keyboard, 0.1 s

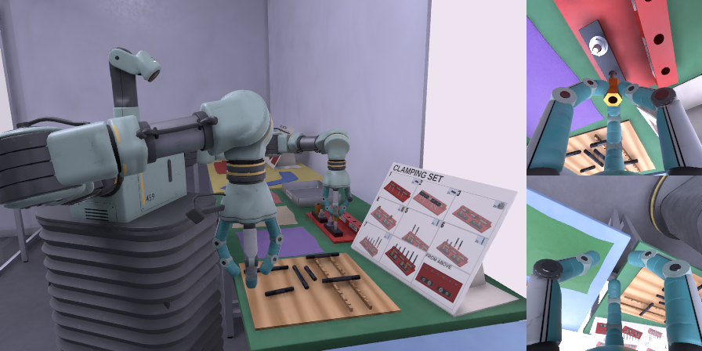R -30 276 578, 0 100 0, -9 0 100, 40, tips 0 -29 147, 24 14 147, -24 14 147. L 236 397 1263, 0 100 0, 96 0 27, 13, tips 0 13 146, 14 -8 146, -13 -8 146. Base. Camera 486, -1 20 98, 100 3 0

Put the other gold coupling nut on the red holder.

R> x1 L> f2 x13
